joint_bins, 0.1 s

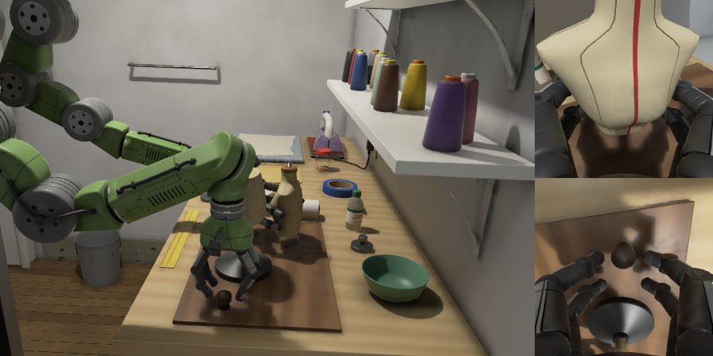R joints 2 0 28 86 118 151 -49, 485 -212 946, 0 0 -100, -97 26 0, 42, tips 18 -29 147, 18 29 146, -18 29 147, -18 -30 147. L joints -7 -27 77 25 92 -32 7, 636 16 996, 78 -56 -28, -58 -81 0, 86, tips 18 53 147, 18 -49 146, -18 -45 146, -18 46 147. Torso joints 824. Base. Camera 460 -918 1410, 13 94 -33, 99 -12 4

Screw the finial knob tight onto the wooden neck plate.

128 128 128 128 128 128 128 86 128 128 128 128 128 128 128 128 128 128 128 128 128 128 128 128 128 128 128 143 128 128 128 128 128 128 128 128 128 128 128 128 128 128 128 128
